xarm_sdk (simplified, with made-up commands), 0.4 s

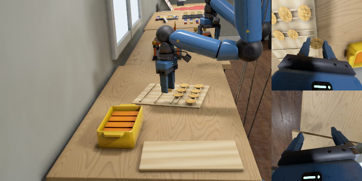R 331 -346 160, 11 -6 -99, 72 70 4, 94. L 352 245 85, 0 0 -100, 17 98 0, 43. Base. Camera -137 1526 568, 42 -84 -33, -90 -42 -7
right.set_servo_cartesian([331.2, -345.7, 160.5, 177.8, 6.7, 133.8])
right.set_gripper_position(850)
left.set_servo_cartesian([352.2, 245.2, 84.6, -179.9, 0.0, 169.9])
left.set_gripper_position(391)
base.move(0.0, 0.0, 0.0)

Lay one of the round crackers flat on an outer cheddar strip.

right.set_servo_cartesian([331.9, -345.3, 160.4, 177.9, 6.6, 133.8])
left.set_servo_cartesian([398.1, 332.9, 90.1, -179.9, -0.4, 163.7])
left.set_gripper_position(386)
